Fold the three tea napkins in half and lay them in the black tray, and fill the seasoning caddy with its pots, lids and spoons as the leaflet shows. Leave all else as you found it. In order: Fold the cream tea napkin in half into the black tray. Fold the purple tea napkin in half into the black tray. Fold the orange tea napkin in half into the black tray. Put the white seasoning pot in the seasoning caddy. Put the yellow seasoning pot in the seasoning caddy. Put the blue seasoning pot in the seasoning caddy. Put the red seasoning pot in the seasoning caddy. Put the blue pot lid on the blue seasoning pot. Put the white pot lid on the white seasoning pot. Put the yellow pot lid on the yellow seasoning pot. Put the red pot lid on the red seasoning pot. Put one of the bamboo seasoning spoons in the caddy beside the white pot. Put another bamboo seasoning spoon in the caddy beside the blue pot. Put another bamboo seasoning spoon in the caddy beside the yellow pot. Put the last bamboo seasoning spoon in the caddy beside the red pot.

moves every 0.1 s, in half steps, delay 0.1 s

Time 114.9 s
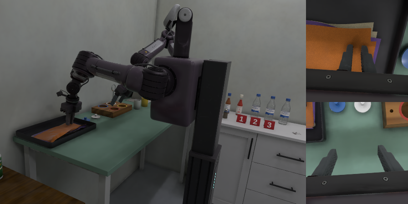C515 R453589570455587521542500591077e524491605 L394619548486599506543500590015e436526481

L508500499
L506500497
L504500497
hold
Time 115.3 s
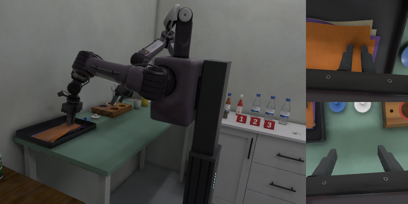C515 R453589570455587521542500591077e524491605 L395619548486599506543500590015e436526480

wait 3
L503500495
L503502495
L502502498
hold
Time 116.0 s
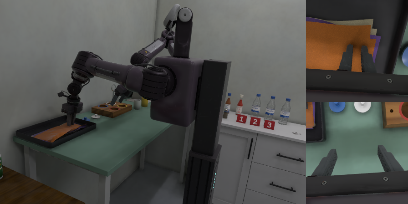C515 R453589570455587521542500591077e524491605 L395620548486599506543500590015e436526480

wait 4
L504498497
L506498497
L508498497
L508500497
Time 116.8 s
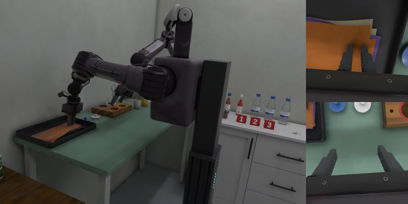C515 R453589570455587521542500591077e524491605 L395620548486599506543500590015e436526480

L508500497
L508500499
L508498499500500500497
L508498497
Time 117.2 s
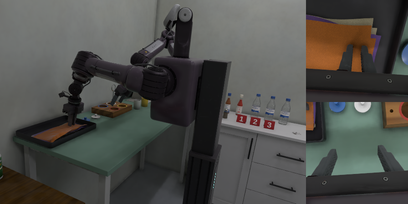C515 R453589570455587521542500591077e524491605 L396620549486599506543500590015e436526480

hold
hold
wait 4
L504496497
hold
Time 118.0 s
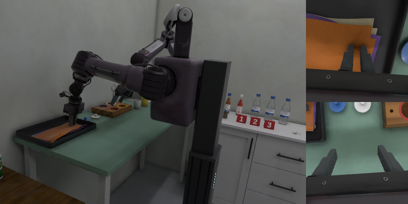C515 R453589570455587521542500591077e524491605 L397620548486599506543500590012e436526480

L502498498
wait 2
L504498497
L506498497
L508498497
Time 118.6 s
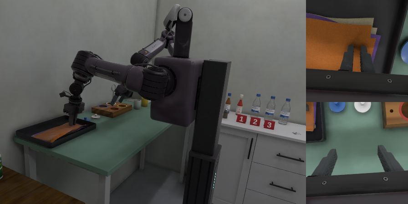C515 R453589570455587521542500591077e524491605 L397620549486599506543500590012e436526479

L508498497
L506498497
L506498499
L508498499
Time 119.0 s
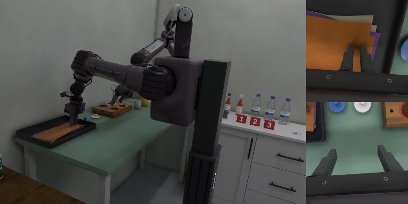C515 R453589570455587521542500591077e524491605 L398620548486599506543500590012e436525479

L508498497
hold
L504500497
hold
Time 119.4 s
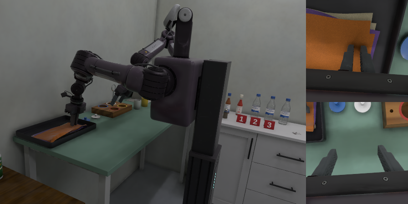C515 R453589570455587521542500591077e524491605 L399620548486599506543500590012e435525479

hold
hold
L502482498502500502503
L503466495502500502508
L504452489503498504500
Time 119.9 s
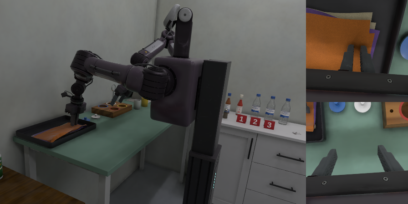C515 R453589570455587521542500591077e524491605 L400619549486599507543500590012e435525478

L508444483503498506516
L512444474503500508500
L517450463503500508509
L519456451505500507500
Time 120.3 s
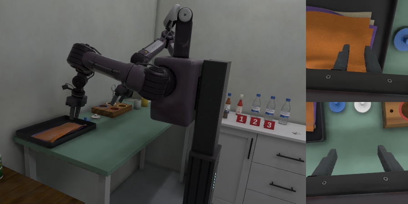C515 R453589570455587521542500591077e524491605 L401607545481598509542500591028e434518471

L520458443505500507509
L521462438503500508500
L523466438503500508507
L525472438503500508500e506480432
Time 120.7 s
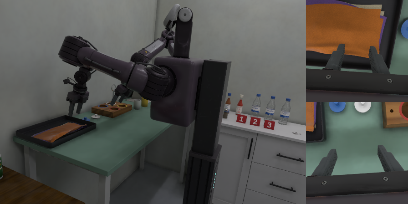C515 R453589570455587521542500591077e524491605 L405598534475596512542499591046e433512455

L524476440503500508506
L524478442503500508500
L524478444503500506506
L524480442501500506500
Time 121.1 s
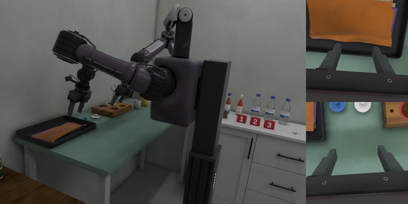C515 R453589570455587521542500591077e524491605 L410593521469594515542499591059e434509439

L526480440501500506506
L528484439503500506500
L528486439503500506504
L524490444503500506500
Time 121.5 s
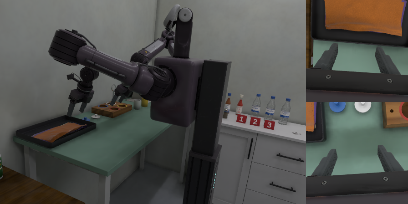C515 R453589570455587521542500591077e524491605 L415589508465592517542499591071e438509424

L521494452
L517496463500500502500
L512496474500500502500
L508498489
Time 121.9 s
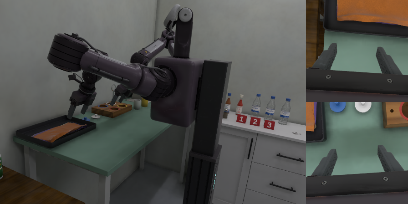C515 R453589570455587521542500591077e524491605 L420587497462591519543499591075e443512412

L504500497500500502503
hold
hold
hold
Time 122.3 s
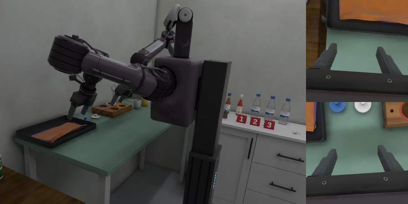C515 R453589570455587521542500591077e524491605 L420587495461590519543499590075e444513410

L504498499
hold
hold
hold
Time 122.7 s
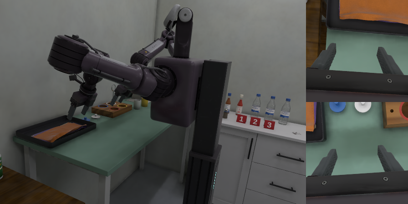C515 R453589570455587521542500591077e524491605 L420587495461590519543499590078e444512410

hold
hold
L502498502
hold
L502498502
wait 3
B500495500
B501487500
B502477500
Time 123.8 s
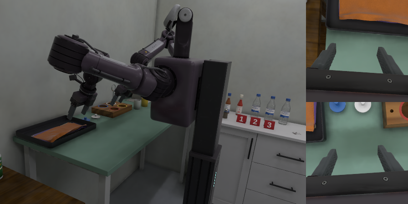C515 R453589570455587521542500591077e525491606 L420587496461590519543499590078e444512411

L505496507498500500500 B503467501
B504458501
B504452501
B504446500
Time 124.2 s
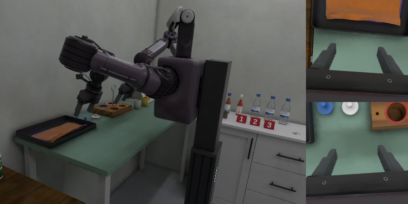C515 R458589583455587521542500591077e529492619 L425587508461590519542500591078e448512425

B505441501
B505438501
B505436501
B505435501
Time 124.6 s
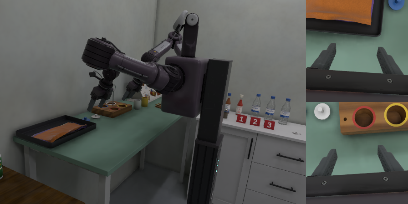C515 R467589607455587521542500591077e538491643 L434587532461590518542500591078e458512448

B506435501
L502500500 B506437501
B505441501
B504446501
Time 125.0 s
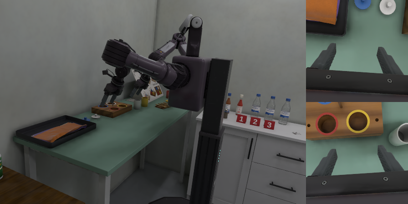C515 R477589634455587521541500591077e547491669 L444587559461590518542500591078e468512474

B504452501
B504459501
B503466500
B502475500
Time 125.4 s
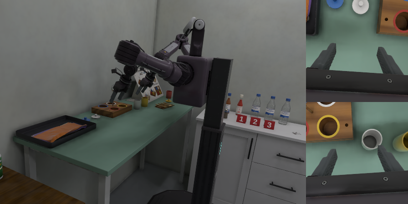C515 R484589654455587520541500591077e554491690 L452587579461590518542500591078e476512494

B501485500
hold
hold
hold
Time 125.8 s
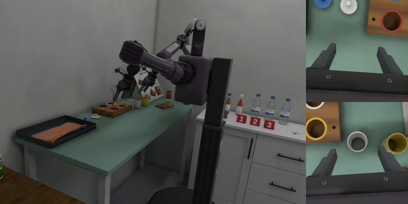C515 R487589662455587520541500591077e557491697 L454587587461590518542500591078e478512501

hold
hold
hold
hold
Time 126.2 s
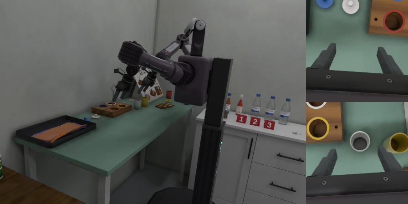C515 R486589660455587521541500591077e557491696 L454587585461590518542500591078e478512501

hold
hold
E499500
E482496
